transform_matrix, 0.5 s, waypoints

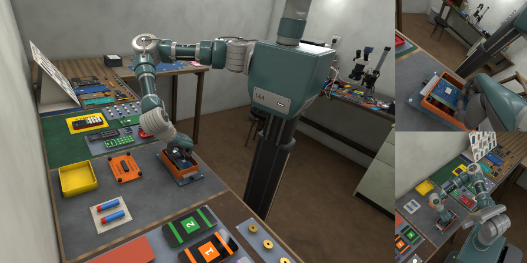R 314 -182 43, -1 0 -100, -98 21 1, 4, tips 18 33 106, 18 60 108, 7 44 63, -10 42 57, -22 42 52. Base. Camera 792 326 591, -64 -57 -52, -70 71 8
matrix: -0.207 -0.978 -0.010 0.314 -0.978 0.207 0.000 -0.182 0.002 0.010 -1.000 0.043; gripper: 0.004; thumb: 0.018 0.033 0.106; index: 0.018 0.060 0.108; middle: 0.007 0.044 0.063; ring: -0.010 0.042 0.057; little: -0.022 0.042 0.052
base: 0.000 0.000 0.000

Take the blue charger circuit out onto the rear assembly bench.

matrix: -0.207 -0.978 -0.010 0.339 -0.978 0.207 0.000 -0.215 0.002 0.010 -1.000 0.062; gripper: 0.000; thumb: 0.019 0.040 0.103; index: 0.020 0.051 0.104; middle: 0.007 0.045 0.063; ring: -0.011 0.042 0.057; little: -0.022 0.042 0.051
